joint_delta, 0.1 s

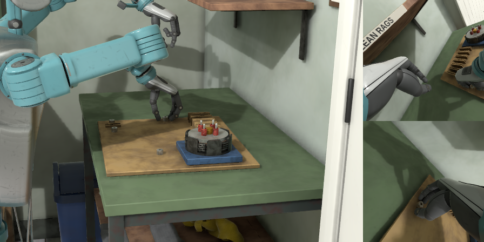R joints 121 3 -109 90 67 -78 105, 589 26 27, 0 1 -100, 98 -21 0, 24, tips 15 28 124, 24 66 125, 6 66 125. L joints 142 37 -109 88 -69 48 -173, 641 114 235, 13 -12 -98, -74 65 -18, 1, tips 16 -35 124, 16 -59 125, 7 -43 74. Torso joints 139. Base. Camera -154 -1614 561, 42 86 -29, 90 -44 1

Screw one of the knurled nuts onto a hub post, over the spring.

R500500500500500500500494t500506500i500496500m500496500 L500500500500500500500501t500501500i500500500m500500500 B500500500
